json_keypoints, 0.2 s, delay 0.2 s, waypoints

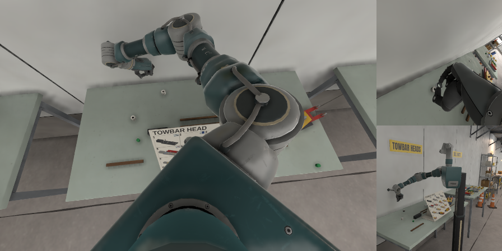R 595 -294 146, -1 -1 -100, -22 -98 1, 5, tips 18 32 106, 18 60 108, 7 45 63, -10 42 56, -22 42 51. Base. Head -49 69. Camera 92 -46 732, 23 -27 -93, -76 -65 0
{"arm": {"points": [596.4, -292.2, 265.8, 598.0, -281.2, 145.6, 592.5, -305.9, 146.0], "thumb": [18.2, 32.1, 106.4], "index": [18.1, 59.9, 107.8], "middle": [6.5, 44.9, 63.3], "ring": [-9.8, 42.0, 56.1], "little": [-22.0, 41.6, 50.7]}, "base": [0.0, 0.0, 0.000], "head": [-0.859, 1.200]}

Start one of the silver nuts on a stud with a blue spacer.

{"arm": {"points": [562.5, -310.8, 298.9, 564.0, -301.7, 178.8, 556.9, -320.4, 179.0], "thumb": [17.9, 36.1, 104.1], "index": [19.3, 53.0, 104.5], "middle": [6.5, 45.0, 63.3], "ring": [-9.9, 42.2, 55.9], "little": [-21.6, 41.6, 50.6]}, "base": [-0.2, -0.2, -0.001], "head": [-0.858, 1.200]}
